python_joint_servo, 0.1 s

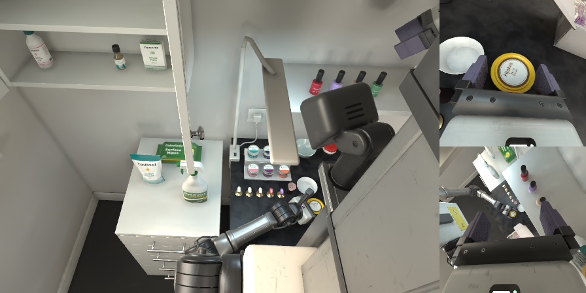R joints 128 39 -90 63 -45 93 -25, 558 -235 684, 17 62 -76, 91 -40 -12, 94. L joints 21 7 -61 94 -151 29 -7, 416 -176 42, 38 -85 -36, -91 -41 0, 87. Torso joints 405. Camera -86 199 1059, 61 2 -79, 4 -100 1
right.servo_j([2.238, 0.683, -1.574, 1.101, -0.784, 1.622, -0.442])
right.gripper.move(0.094)
left.servo_j([0.368, 0.128, -1.072, 1.646, -2.643, 0.509, -0.124])
left.gripper.move(0.087)
torso.move(0.405)

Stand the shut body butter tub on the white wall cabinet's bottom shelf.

left.servo_j([0.366, 0.142, -1.092, 1.617, -2.602, 0.381, -0.155])
